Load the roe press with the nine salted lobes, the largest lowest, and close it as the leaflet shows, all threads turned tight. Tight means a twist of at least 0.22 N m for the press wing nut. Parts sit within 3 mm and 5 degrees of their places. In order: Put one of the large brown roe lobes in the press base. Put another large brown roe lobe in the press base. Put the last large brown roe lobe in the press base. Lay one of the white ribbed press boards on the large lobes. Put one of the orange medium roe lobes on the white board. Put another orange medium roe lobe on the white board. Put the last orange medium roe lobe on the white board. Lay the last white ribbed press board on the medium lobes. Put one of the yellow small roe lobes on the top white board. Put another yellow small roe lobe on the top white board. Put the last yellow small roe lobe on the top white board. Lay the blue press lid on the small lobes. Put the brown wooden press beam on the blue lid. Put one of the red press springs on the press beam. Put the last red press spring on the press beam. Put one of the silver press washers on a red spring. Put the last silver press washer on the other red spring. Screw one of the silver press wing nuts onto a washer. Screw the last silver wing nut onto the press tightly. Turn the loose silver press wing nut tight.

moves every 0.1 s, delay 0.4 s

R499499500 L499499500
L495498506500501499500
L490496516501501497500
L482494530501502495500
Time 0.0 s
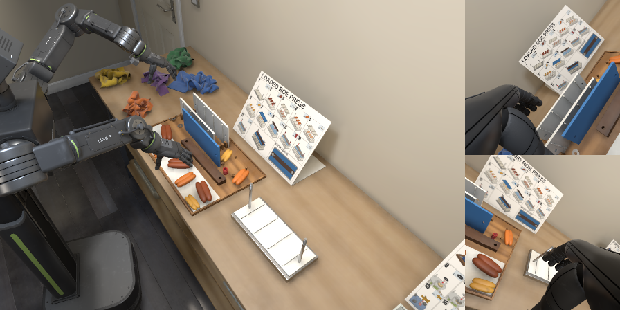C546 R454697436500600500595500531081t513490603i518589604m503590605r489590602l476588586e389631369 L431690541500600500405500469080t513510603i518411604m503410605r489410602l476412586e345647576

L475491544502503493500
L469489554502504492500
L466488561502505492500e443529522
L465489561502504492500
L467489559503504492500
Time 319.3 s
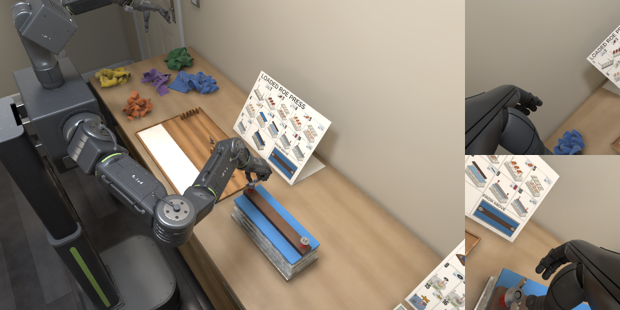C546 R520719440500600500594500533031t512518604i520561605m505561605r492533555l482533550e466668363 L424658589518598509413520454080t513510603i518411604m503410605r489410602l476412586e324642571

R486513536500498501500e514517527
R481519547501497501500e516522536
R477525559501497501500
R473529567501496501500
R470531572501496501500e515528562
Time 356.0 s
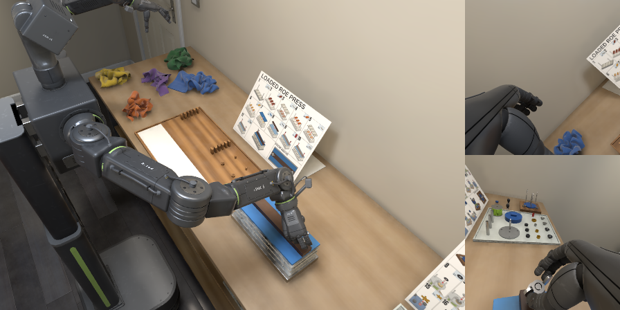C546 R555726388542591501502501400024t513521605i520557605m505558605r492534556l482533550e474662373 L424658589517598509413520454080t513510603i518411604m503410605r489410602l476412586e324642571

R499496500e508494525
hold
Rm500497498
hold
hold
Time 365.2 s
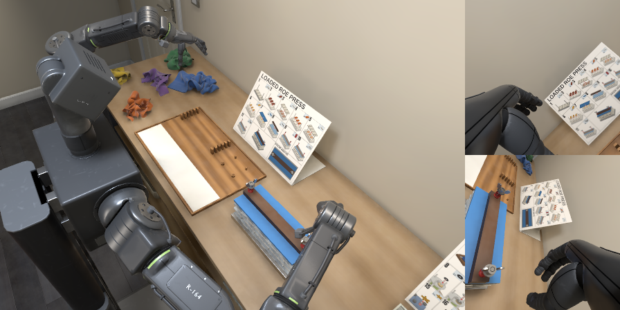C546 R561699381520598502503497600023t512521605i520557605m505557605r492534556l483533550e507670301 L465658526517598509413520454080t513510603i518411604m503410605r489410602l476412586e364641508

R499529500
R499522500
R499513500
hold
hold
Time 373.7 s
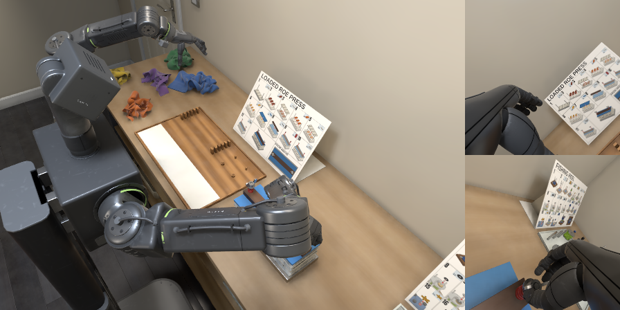C546 R555726388500600499589500455021t519523604i520557605m504556605r492534556l483533550e523636339 L464658526518598509413520454080t513510603i518411604m503410605r489410602l476412586e364641508

R497471505499491501500t500505499
R490464517497482502500t500504499m501500500e493479497
R483466529495473503500t498498500m501502500e494478506
R476472539494466504500t496494501m501502501e495479515
R472480544494462504500t497494501m501502501e497486516
R471487544494461504500e501498513
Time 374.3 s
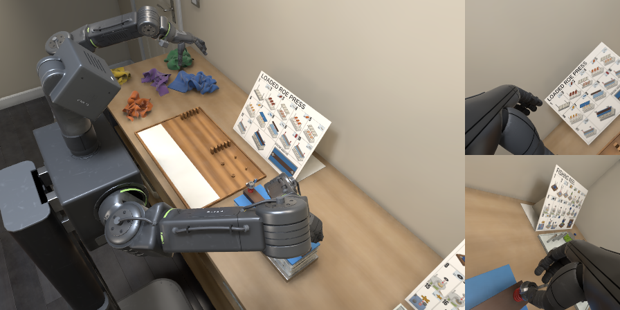C546 R555722388500600499591500458017t516527603i520557605m504555604r492534556l483533550e522634337 L464658526517598509413520454080t513510603i518411604m503410605r489410602l476412586e364641508

R470492543496461503500t499498501e503506510
R470496540497461503500e505512506
R470497539498460502500e507519504
R470499538499460502500e507519505
R469500538500460501500
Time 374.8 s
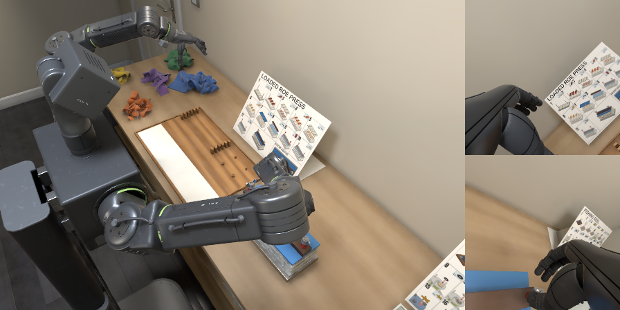C546 R547711403498600491600502500022t513522604i520557605m505557605r492534556l483533550e520627341 L464658526517598509413520454080t513510603i518411604m503410605r489410602l476412586e364641508

R468502538501461500500
R467503538501461498500
R465506538502460497500
R464509537502460496500e501505523
R463515536503461495500e501508527
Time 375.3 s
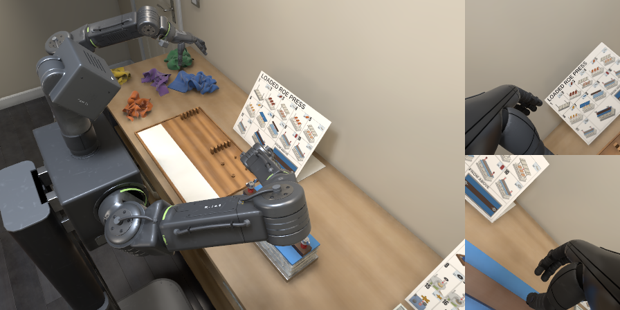C546 R535710419501599486585507552024t513521605i520557605m505557605r492534556l483533550e522633344 L464658526518598509413520454080t513510603i518411604m503410605r489410602l476412586e364641508

R465521532503464494500
R473526524502471495500
R482529514501478497500
R491528506
R496524501
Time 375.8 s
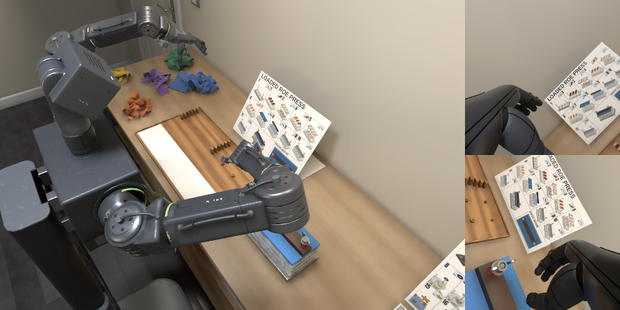C546 R522713434512599490547503588024t513521605i520557605m505557605r492534556l483533550e523634352 L464658526518598509413520454080t513510603i518411604m503410605r489410602l476412586e364641508

R499516499
hold
hold
hold
hold
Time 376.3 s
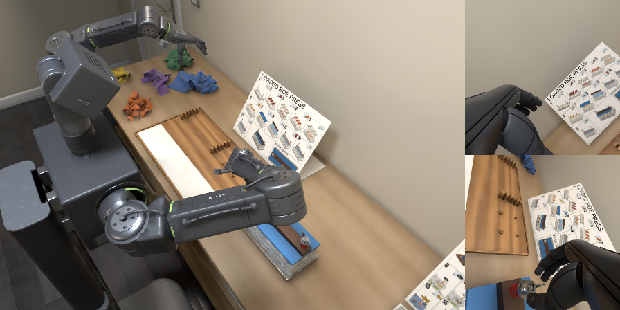C546 R515723441519598496520501598024t513521605i520557605m505557605r492534556l483533550e524641359 L464658526518598509413520454080t513510603i518411604m503410605r489410602l476412586e364641508

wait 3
R500499498
hold
hold
R500499498501507503500
R500499499502515506500
R500499499503522509500e501508501
R501499499504524510500
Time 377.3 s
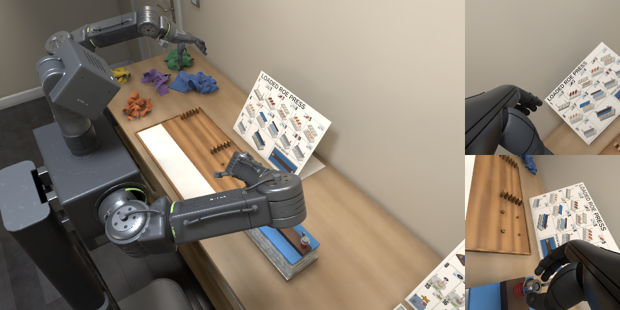C546 R515725441519598496519500598024t513521605i520557605m505557605r492534556l483533550e525643359 L464658526518598509413520454080t513510603i518411604m503410605r489410602l476412586e364641508

R501499499505525510500
R502499498505525509500
R502499498506525509500
R502500498506525509500e502511497
R502500497507525508500t502501499
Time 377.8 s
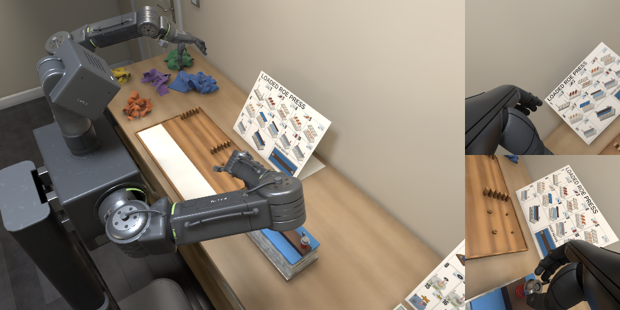C546 R515725441509600496541500591024t512521605i520557605m506558605r492534556l483533550e525645359 L464658526518598509413520454080t513510603i518411604m503410605r489410602l476412586e364641508

R502500497508525508500t503501499m499498499
R502500497508525507500
R502500497509525507500e501511498
R501500496509525506500t502505500i500499500r500500499
R501500496509526505500t502512498i500495499m499494499r500500498l500500498
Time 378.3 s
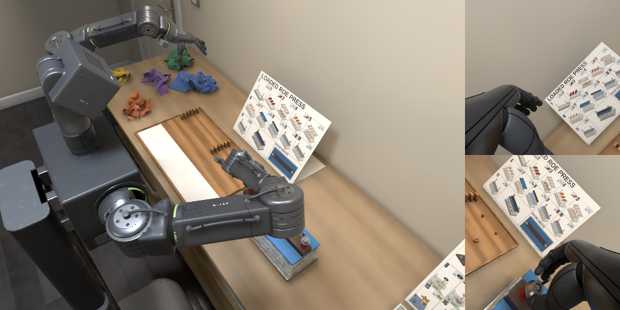C546 R515725442496600504569500572025t511520604i520557605m506559605r492534556l483533550e526650357 L464658526518598509413520454080t513510603i518411604m503410605r489410602l476412586e364641508

R500500496509526504500t502519495i499492498m499491497r500500497
R500500497509525504500t502515495l500500498e499510507
R499500497509525503500t502507498m500493498r500500498l501500498e499502511
R499500497508525502500t502500500i500501501m500495499r500500498e499494517
R499500498508525501500t502498501i501503501m499496499r500500498l500500498e497486522
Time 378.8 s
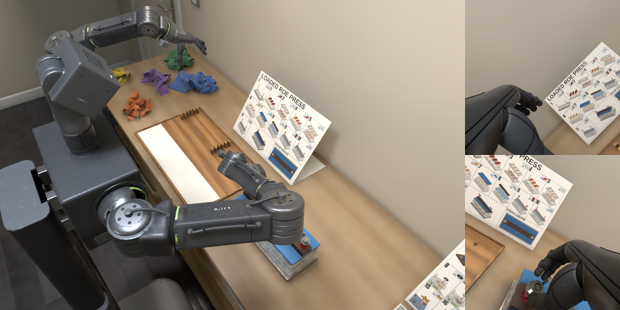C546 R516725441491598518589500545018t512525604i520554604m506557605r492534554l482533549e526655357 L464658526518598509413520454080t513510603i518411604m503410605r489410602l476412586e364641508

R499500498507524501500t502497501i501503501m499497499r500500498l500500498e495484526
R498500498505518500500t503496502i501503501m499498500r500501498l500501499
R498500498t502495502r500501499
R499500498501504500500i500502501r500501501l500501501
Rt503495501r500500502l500500502
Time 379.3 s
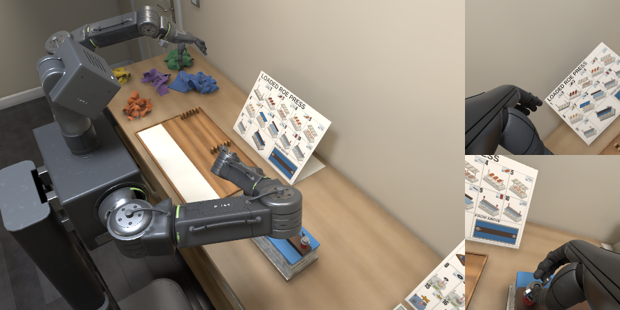C546 R516725441496595532599500512011t510530602i519552604m506556605r492534551l482533546e525655361 L464658526518598509413520454080t513510603i518411604m503410605r489410602l476412586e364641508

Rm499498499r500500502
Rt503496501r500500502
Rl500499501
R499500498501504500500m500498500e499496505
R499500498502510500500r500500501l500500501e496494514
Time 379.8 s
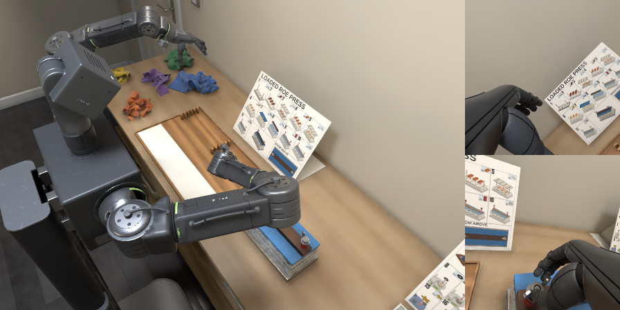C546 R516725441500593536600500500016t510527603i520555605m506557606r492534552l482534547e524652365 L464658526518598509413520454080t513510603i518411604m503410605r489410602l476412586e364641508

R498500498504516500500t501499500i500501500m500498500e493486523
R498500498504520500500t502498500i500502500m499499499e489479531
R498500498504521499500m499499499e486473535
R499499498503520499500e485475533
R500499498502515499500
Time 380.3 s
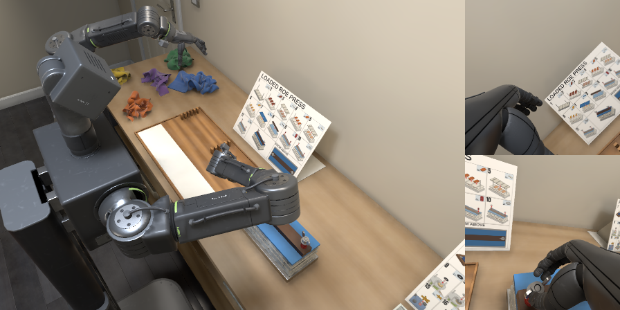C546 R516725441502593537600500494020t511524604i520555606m506558606r492534553l482533548e524652366 L464658526518598509413520454080t513510603i518411604m503410605r489410602l476412586e364641508

R501499498501509500500r500500501l500500501
hold
R500499498
hold
hold
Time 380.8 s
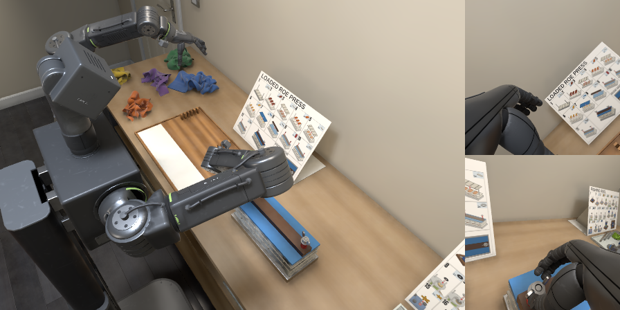C546 R516725441512591539595500470024t511521604i520557606m506559606r492534554l482533549e520643378 L464658527518598509413520454080t513510603i518411604m503410605r489410602l476412586e364641508

R500499498499493500500e501495496
R500499498498485501500t502502500
R501499498496479501500
R501499499496477501500l501500499e503490486
R500499499497483500500t501503500i500498500m500497500r500500499
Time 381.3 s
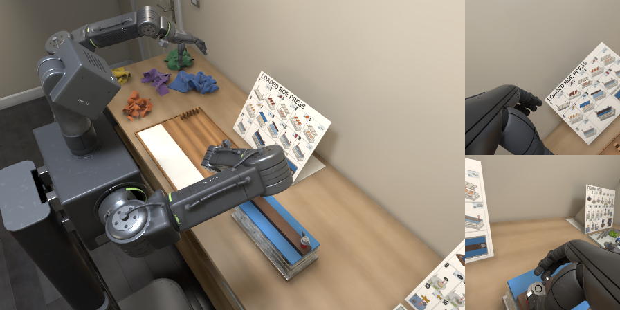C546 R516725441513591539595500468025t510521604i520557606m506559606r492534555l482533549e519643379 L464658526518598509413520454080t513510603i518411604m503410605r489410602l476412586e364641508

Rt501500500i500500499m500499500
Rt500498500i500501500m500501500r500499501l500500501
hold
hold
hold
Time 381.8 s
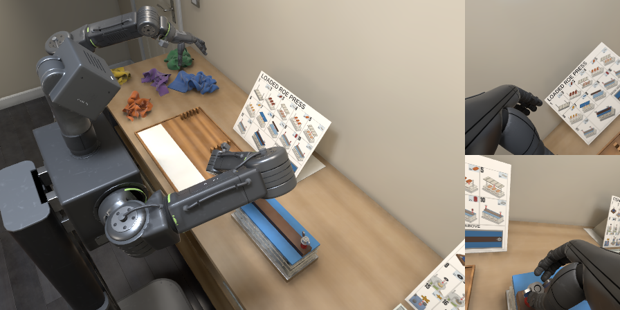C546 R516725441502593537600500493020t512523604i520556605m505556605r492534554l483533549e520640375 L464658526518598509413520454080t513510603i518411604m503410605r489410602l476412586e364641508

R500491498
R500481498
R500471499
R500465499e496476490
R500467499e496476490
R500471499
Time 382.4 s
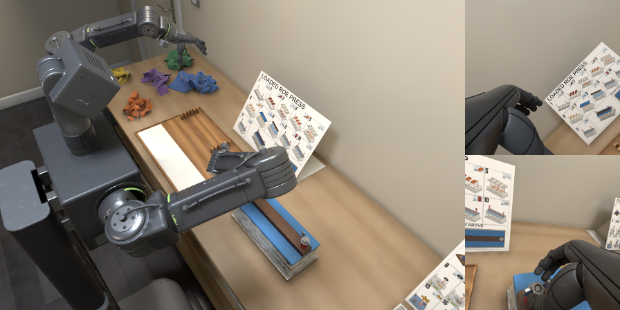C546 R516725441502593537600500494024t512521604i520558606m505558605r492533555l482533550e520639374 L464658526518598509413520454080t513510603i518411604m503410605r489410602l476412586e364641508

R499481499
hold
hold
hold
hold
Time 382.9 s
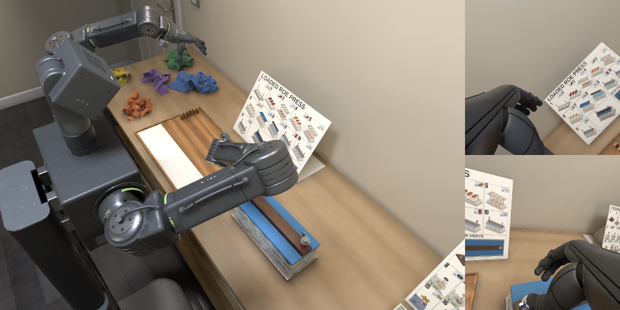C546 R516713441502593537600500494024t512521604i520558606m505558605r492533555l482533550e519631370 L464658526518598509413520454080t513510603i518411604m503410605r489410602l476412586e364641508

B500502500
B499506500
B498513500
B497521500
B497529500
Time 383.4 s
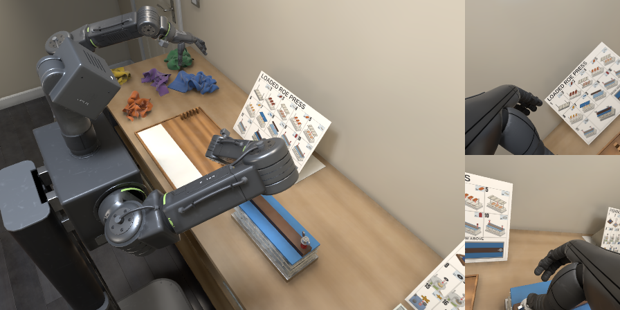C546 R516710442502593537600500494024t512521604i520558606m505558605r492533555l482533550e519629369 L464658526518598509413520454080t513510603i518411604m503410605r489410602l476412586e364641508

B496536500
B495542500
B494548500
B494553500
B493557500
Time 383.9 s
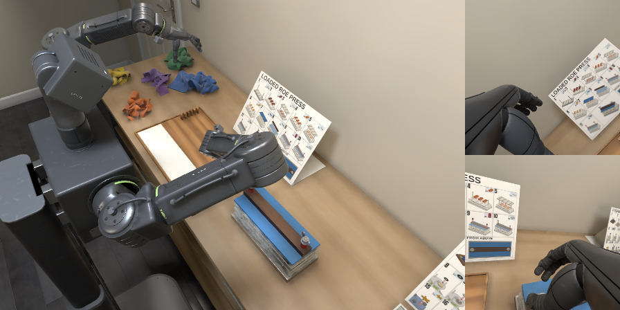C546 R510710448502593537600500494024t512521604i520558606m505558605r492533555l482533550e513629376 L458658533517598509413520454080t513510603i518411604m503410605r489410602l476412586e359641514

B493560500
B493562500
B492564500
B492565500
B492565500
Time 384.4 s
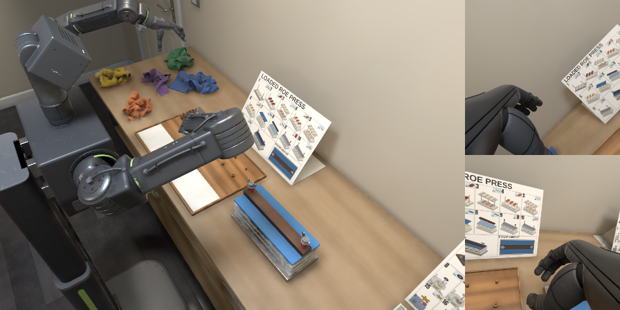C546 R493710469502593537600500494024t512521604i520558606m505558605r492533555l482533550e497629395 L441658554517598509413520454080t513510603i518411604m503410605r489410602l476412586e342641533

B493564500
B492562500
B493560500
B493556500
B494551500
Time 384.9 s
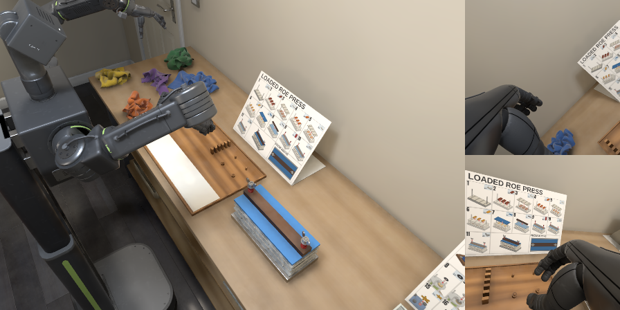C546 R471710495502593537600500494024t512521604i520558606m505558605r492533555l482533550e476629420 L419658579518598509413520454080t513510603i518411604m503410605r489410602l476412586e321641558

B494546500
B495540500
R501500497 B496534500
B497527500
B498520500
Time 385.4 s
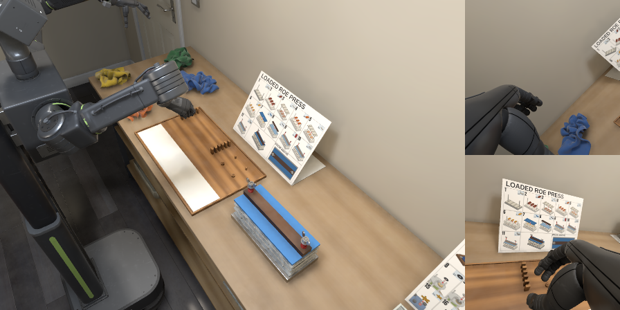C546 R452710517502593537600500494024t512521604i520558606m505558605r492533555l482533550e456629443 L400658602518598509413520454080t513510603i518411604m503410605r489410602l476412586e302641581

B499512500
hold
hold
hold
hold
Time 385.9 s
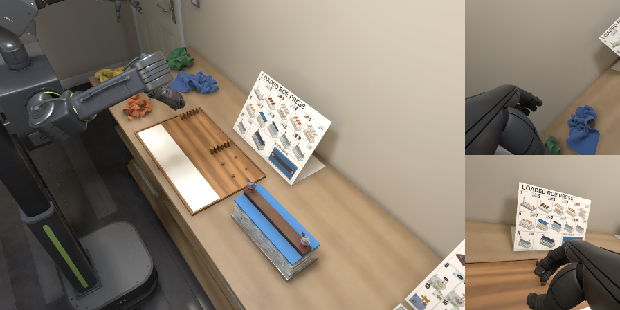C546 R443710528502593537600500494024t512521604i520558606m505558605r492533555l482533550e446629455 L390658613518598509413520454080t513510603i518411604m503410605r489410602l476412586e291641594

hold
R499497500
R501485498499500500500
R507472493498499502500
R524467480494498506500
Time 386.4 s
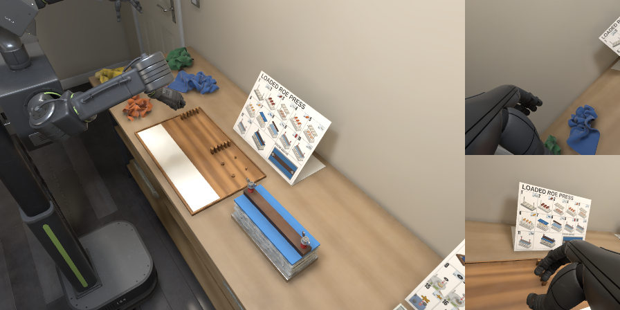C546 R443711528502593537600500494024t512521604i520558606m505558605r492533555l482533550e445629456 L391658613517598509413520454080t513510603i518411604m503410605r489410602l476412586e290641595

R541471466491497511500e502484446
R556482454488497514500e507501435
R562492447487496515500e508514436
R564500443488495513500e507523440
R563505440489494511500e505528446
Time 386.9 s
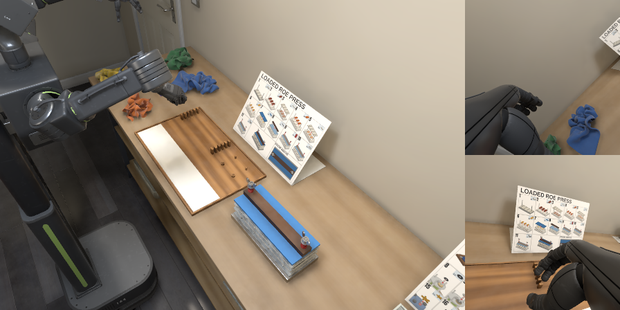C546 R446703526499594533600503495024t512521604i520558606m505558605r492533555l482533550e445626451 L390658613518598509413520454080t513510603i518411604m503410605r489410602l476412586e290641595

R561508438490495507500
R559510436491495504500
R557511435492496501500e497526460
R556512435494496499500
R554513434496497496500
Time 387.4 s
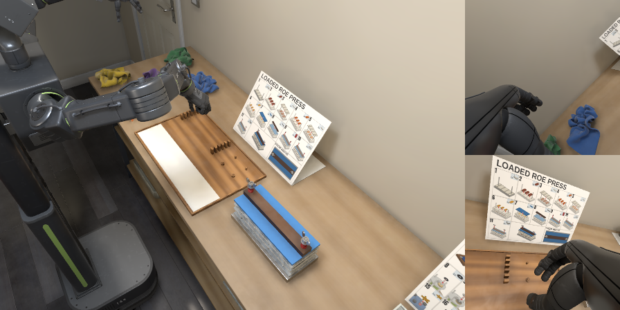C546 R470701505479596517598521499024t512521604i520558606m505558605r492533555l482533550e447630427 L391658613518598509413520454080t513510603i518411604m503410605r489410602l476412586e290641595

R553513433497497493500e491526464
R551515432499498490500e489524465
R549516431500499488500
R546520432501499486500
R542524435501499486500
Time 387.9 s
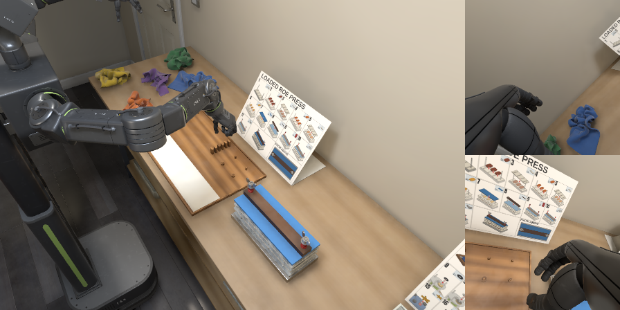C546 R493706479478597508597522503024t512521604i520558606m505558605r492533555l482533550e446640410 L391658613518598509413520454080t513510603i518411604m503410605r489410602l476412586e290641595

R532529448501499488500
R521531464501499491500
R511530480
R504526492500500496500
R500517498
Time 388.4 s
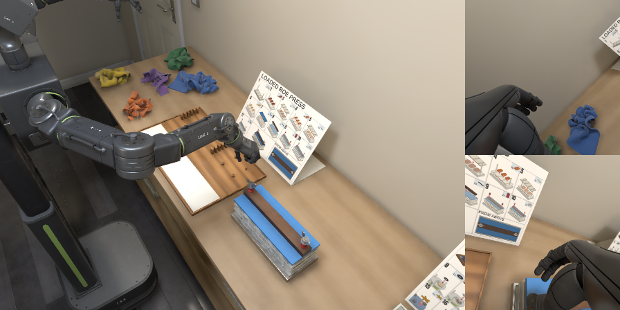C546 R513713453493599508600507505024t512521604i520558606m505558605r492533555l482533550e441649396 L391658613518598509413520454080t513510603i518411604m503410605r489410602l476412586e290641595

R499509500
Rt500502500
hold
Rt498503500
hold
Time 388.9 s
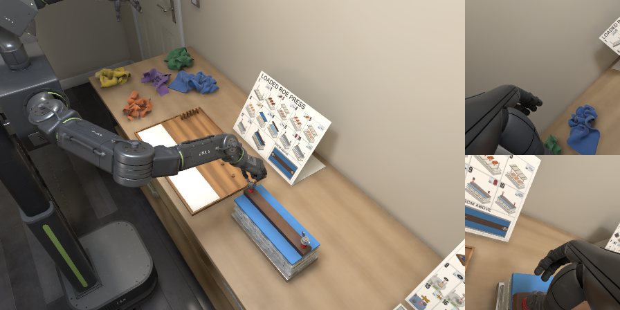C546 R517723446499600508600500505026t513520604i520558606m505558605r492533555l482533550e440653394 L390658613518598509413520454080t513510603i518411604m503410605r489410602l476412586e290641595

R501501497502504500500t497505500
R503500495505511500500t496507500
R504500494508518499500
R504501494510523499500t495508499
R503501495510525498500t495510498
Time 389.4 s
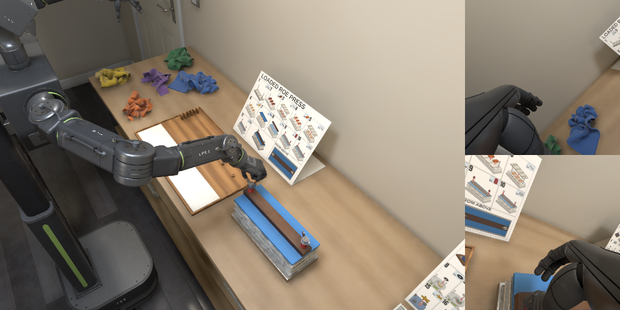C546 R517724446499600508600500505028t515517605i520558606m505558605r492533555l482533550e440654395 L390658613518598509413520454080t513510603i518411604m503410605r489410602l476412586e290641595

R502501496510525497500t494510498
R499500497509525497500t495505498
R498499498509525496500
R497498499508525496500t498499499
R497499499507525495500t499497500
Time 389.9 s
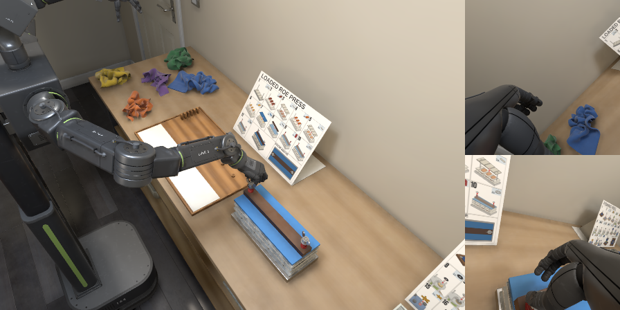C546 R519724445504598519598500479021t513524605i520558606m505558605r492533555l482533550e440655394 L391658613518598509413520454080t513510603i518411604m503410605r489410602l476412586e290641595

R498499500507524495500t500496501
R498500500506524495500t502496501
R498500500505525496500t503496501
R498499500504525496500
R497499500503525496500
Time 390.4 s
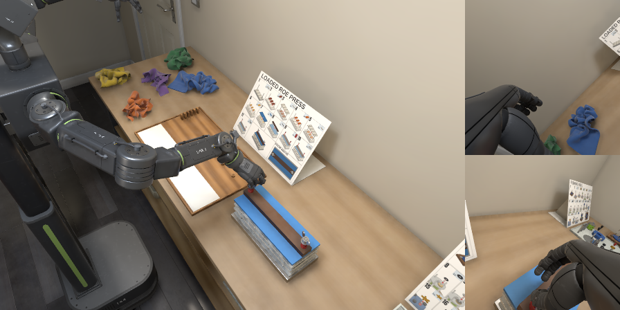C546 R519724444517595526585499447020t510525603i520558606m505558605r492533555l482533550e440656395 L391658613518598509413520454080t513510603i518411604m503410605r489410602l476412586e290641595

R498499500502525496500e511499520
R498499500502525496500
R498499500501525497500
R497500500501521498500
hold
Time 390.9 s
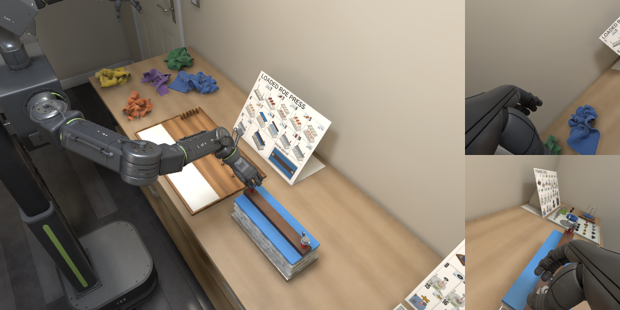C546 R519724444531592524562499422024t512521604i520558606m505558605r492533555l482533550e442657398 L391658613517598509413520454080t513510603i518411604m503410605r489410602l476412586e290641595

Rm498497499
R496499498
Rm498496499
Rm498495499
hold
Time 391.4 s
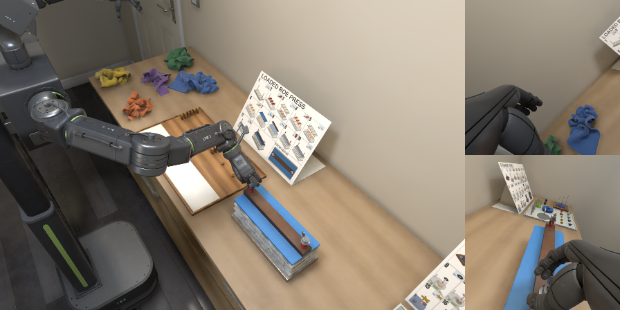C546 R519724445540590516539499408025t512521604i520558606m507560606r492533555l482533550e446657406 L391658613517598509413520454080t513510603i518411604m503410605r489410602l476412586e290641595

Rm498494499
R497500500500501500500m498494498
R497500500500506500500
R497500500500512500500e507498516
R496500501500518500500m499494498e510492525
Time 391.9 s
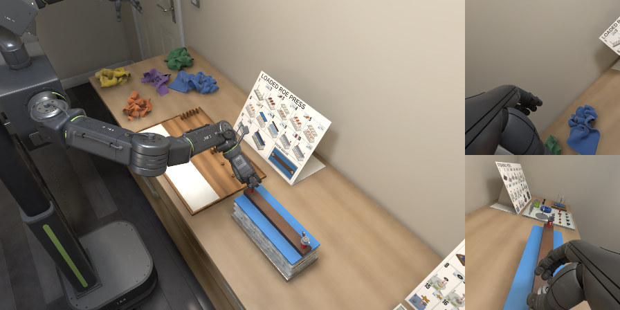C546 R519724444540590515538499407025t512521604i520558606m506560606r492533555l482533550e446657406 L391658613517598509413520454080t513510603i518411604m503410605r489410602l476412586e290641595

R496500502500521501500e511485533 Le502498500
R497499502500522501500e511480539
R498498500500499500500e500502500 Le501498500
R498498500m498492498
hold
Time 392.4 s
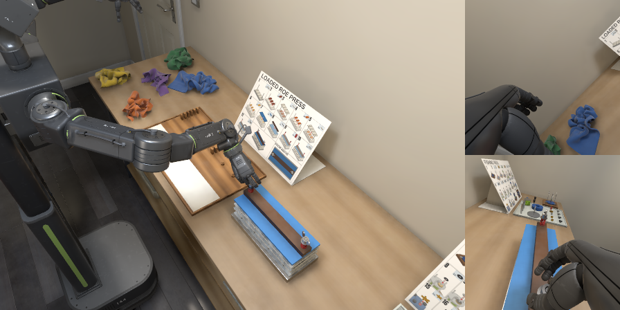C546 R519724444542590510526499403025t512521604i520558606m505559605r492533555l482533550e447657409 L391658613517598509413520454080t513510603i518411604m503410605r489410602l476412586e290642595

hold
hold
Rm499497500
Rm500498500
R494501497501504500500m500498500e501496503 Le500499500
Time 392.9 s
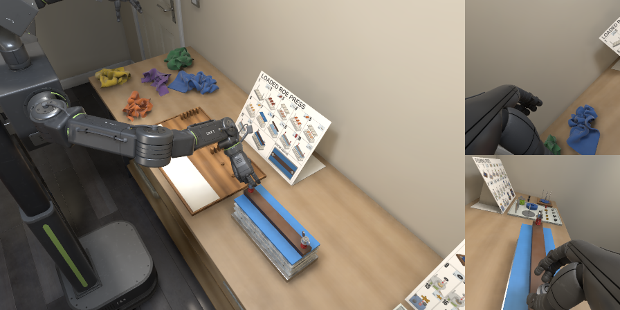C546 R519724444543590509523499403023t512521604i520558606m505556604r492533555l482533550e448656412 L390658613518598509413520454080t513510603i518411604m503410605r489410602l476412586e290641594

R489504492501510501500m500499500e502490508 Le501498500
R488504490501516501500e504483516
R490504492501520502500m499500500e506483525
R499499499500499500500m499501500e501502501
Rt496501500m498502500
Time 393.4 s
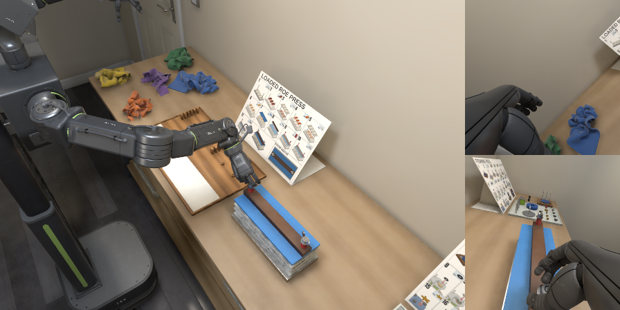C546 R519724444543590509522499402023t512521604i520558606m505555605r492533555l482533550e448656411 L391658613517598509413520454080t513510603i518411604m503410605r489410602l476412586e290641594

Rt495502500m498500500
Rt495502500m499500500
R498499500
Rt495504499
R495501498500494500500t495504499
